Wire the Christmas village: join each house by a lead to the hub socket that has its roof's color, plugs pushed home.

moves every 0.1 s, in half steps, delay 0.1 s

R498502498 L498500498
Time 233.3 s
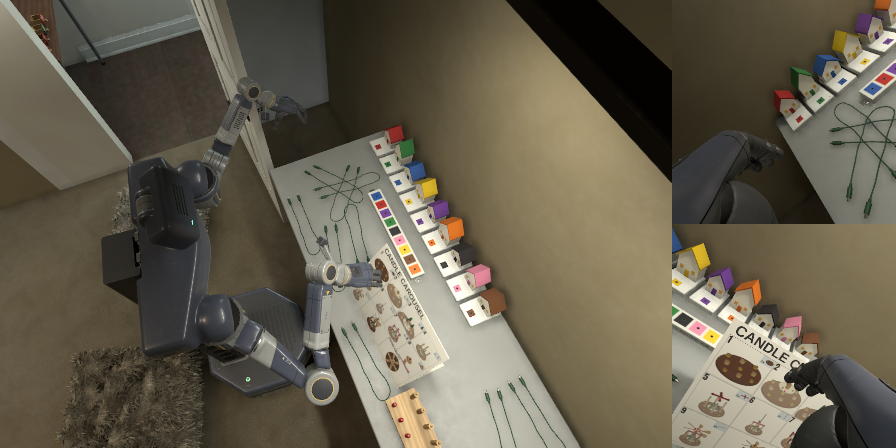C564 R509822359500600501596500528096t515488623i521606624m504606625r487607622l472604602e481805280 L446823518500600500404500471096t515512623i521394624m504394625r487393622l472396602e379821470

Lm500502500
Li498500500m500519499r500511501l500502501
Li496500500m500544485r500542494l502524507
Li495500500m502556462r502564467l506554496
Lm502543456r503553448l507562468
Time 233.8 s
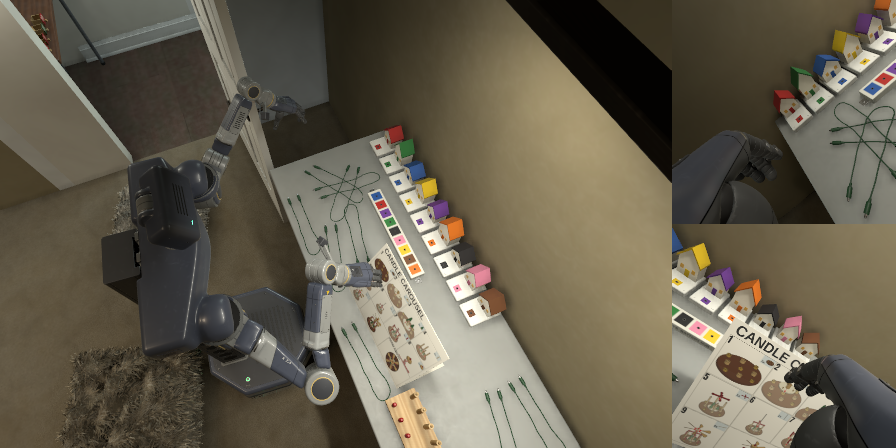C564 R509822359500600501596500528096t515488623i521606624m504606625r487607622l472604602e481805280 L446823518500600500404500471081t515512623i518394624m504437611r488435615l474421609e379821470

Li498500500m502519467r502525453l504539454
Ll501513464
Lm500501493r500500492l501500485
Lm500500496r500500497l501500497
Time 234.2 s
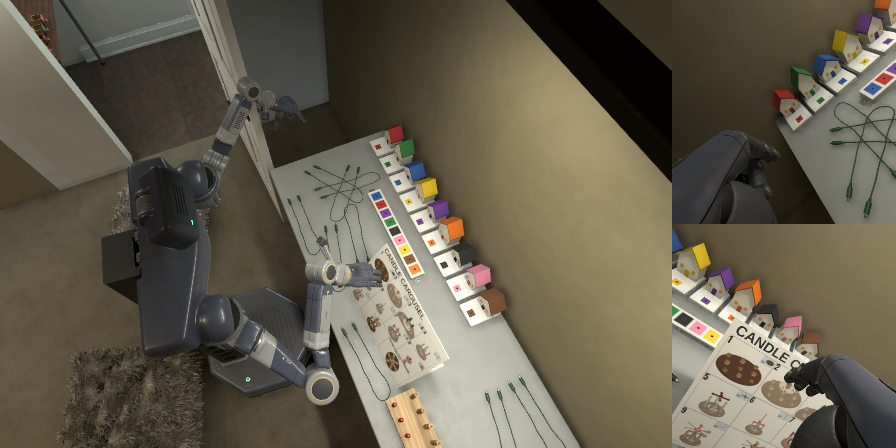C564 R509822359500600501596500528096t515488623i521606624m504606625r487607622l472604602e481805280 L446823518500600500404500471072t515512623i516395624m506456577r490460568l478461564e379821470

Rm500498500 Ll501500498
Ri498500500m500481499r500489501l500498501
Ri496500500m500456485r500458494l502476507 Ll500500498
Ri495500500m502444462r502436467l506446496 Ll500500498
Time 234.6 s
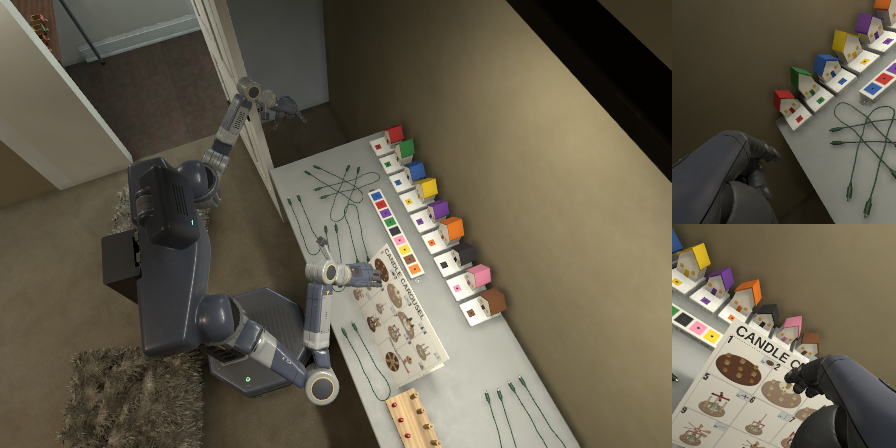C564 R509822359500600501596500528093t515488623i519606624m504586623r487592623l472599605e481805280 L446823518500600500404500472072t515512623i516395624m506456575r490460566l479461562e379821470

Rm502457456r503447447l507438468
Ri498500500m502481467r502475452l504461454
Rl502487462
Rm500499493l500501484
